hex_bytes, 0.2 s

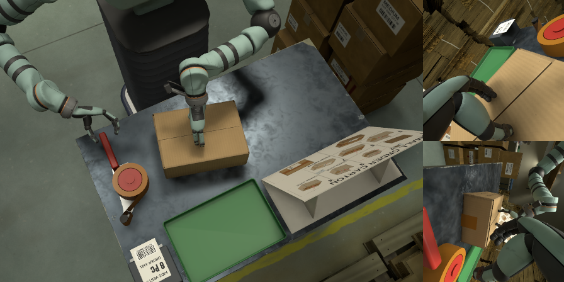R -289 1151 481, 40 61 -68, 89 -9 44, 50, tips 12 8 105, 18 71 105, 4 70 105. L -21 1175 502, 0 100 -1, -20 1 98, 52, tips 13 -10 104, 17 -74 105, 4 -76 105. Base. Camera 2092, 2 93 37, 100 -2 0

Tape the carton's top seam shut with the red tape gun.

96275A88F85665A7526198008008008008008008008008008008047FE8008008003C9800800800800800800800800800800800800
